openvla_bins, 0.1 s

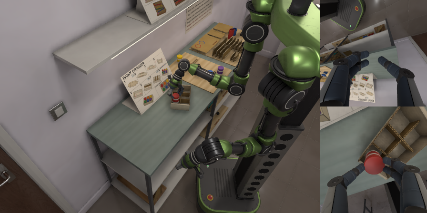R 107 -78 1556, 6 65 76, 80 -49 35, 38, tips 0 -27 144, 12 28 146, -12 27 146. L 121 274 1085, -10 36 93, -90 37 -24, 20, tips 0 19 145, 12 -18 147, -12 -18 147. Base. Camera 2062, -2 -68 -74

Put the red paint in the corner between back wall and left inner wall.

128 132 133 128 128 128 47 128 128 128 128 128 128 128 128 128 128 128 128 128 128 128 41 128 128 128 128 128 128 128 128 128 128 128 128
